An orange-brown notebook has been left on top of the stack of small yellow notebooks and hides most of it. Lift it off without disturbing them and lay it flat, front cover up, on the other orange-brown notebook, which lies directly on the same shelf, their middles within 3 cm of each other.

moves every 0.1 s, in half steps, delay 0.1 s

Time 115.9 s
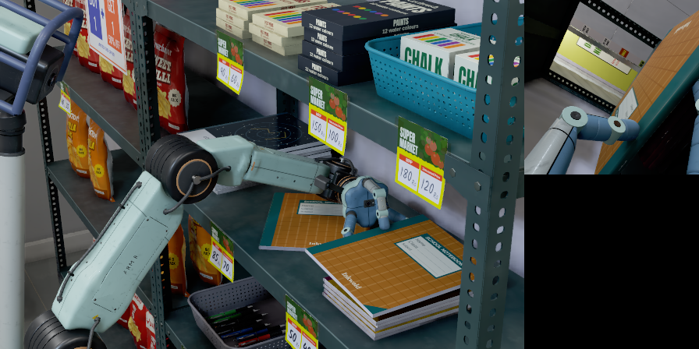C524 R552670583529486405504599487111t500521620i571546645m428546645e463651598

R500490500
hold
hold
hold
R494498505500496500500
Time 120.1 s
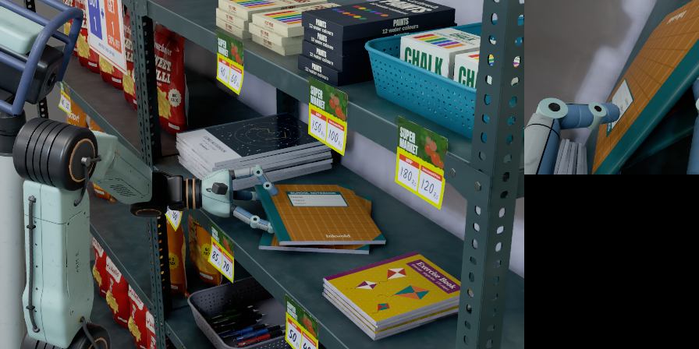C524 R505681635600504507496600500106t500485639i572545646m428544646e418630563

R488504499497482513500t500465500i499495501m501496501
R488502499495490518500t500481498
R489500496495496522500t500491498i500498501
R490498498495498525500i500499501
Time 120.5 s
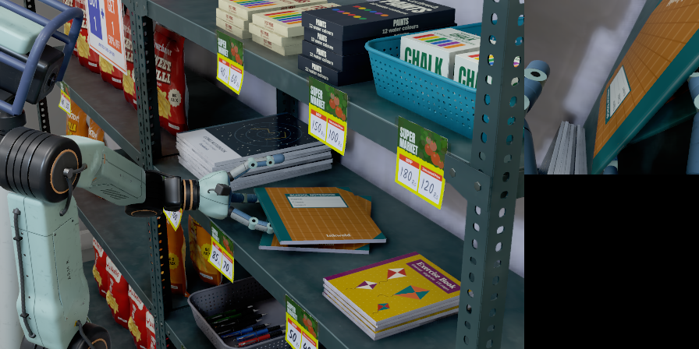C524 R502682635597513519487599497142t500422648i571539647m429539647e413631553

R493498499495498525500
R493498499495500525500t500499500i499500500m500501500
R492498497495500525500i499501500
R489500496495500522500
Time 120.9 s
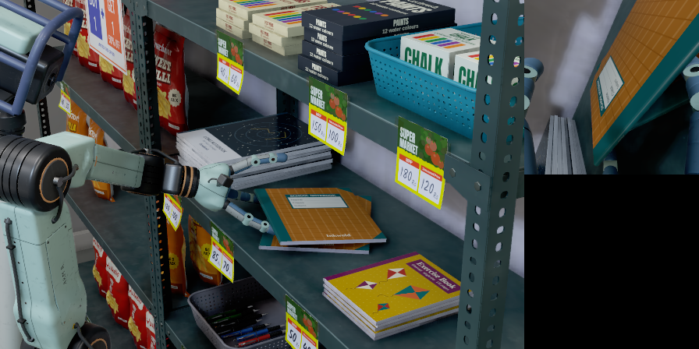C524 R500683635593532519469595493142t500418647i571539647m429539647e410632548

R485500496497500517500i501502500m500501500
R479494497498500514500i501503499
R473486495498500510500
R467476492498500505500
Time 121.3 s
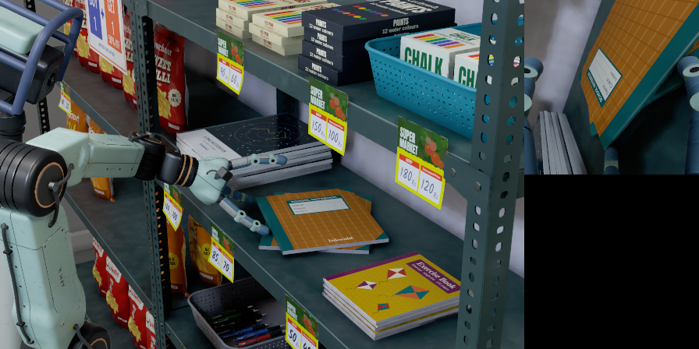C524 R497682634588545518456590491142t500418647i571540647m429541647e409632545

R462468490
R467472492
R477480494
hold
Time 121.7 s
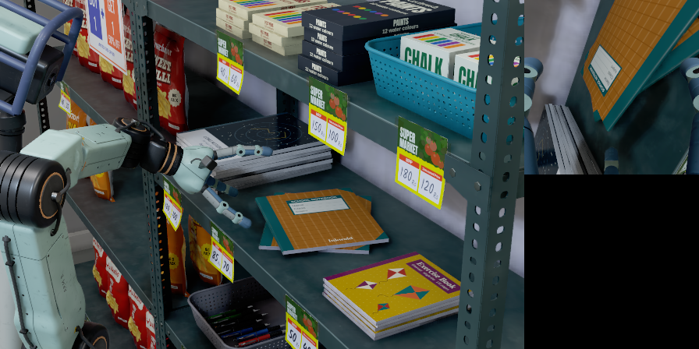C524 R489677633587547518454588490142t500418647i571541647m429541647e411634538

R498498501
R500500500
hold
hold
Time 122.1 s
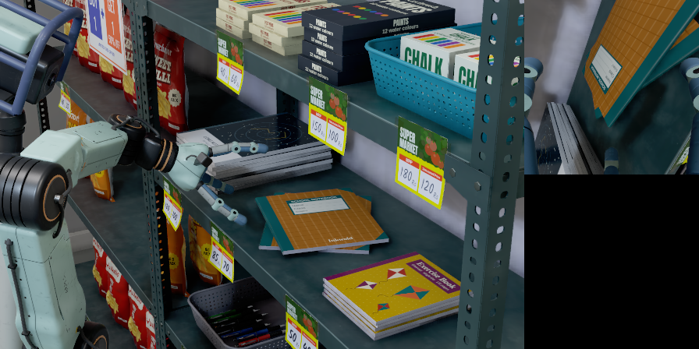C524 R488676633587547518454588490142t500418647i571541647m429541647e412634537

hold
hold
hold
hold
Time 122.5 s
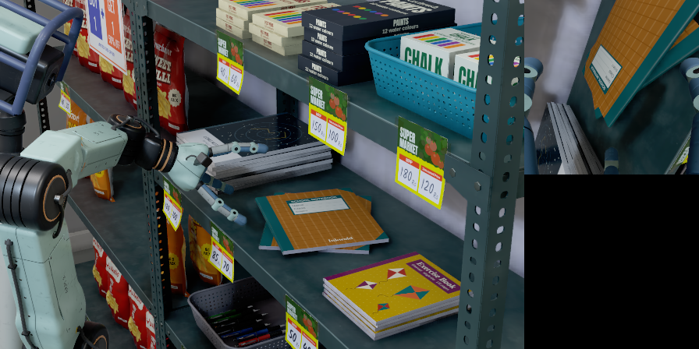C524 R488676632587547518454588490142t500418647i571541647m429541647e412634537

hold
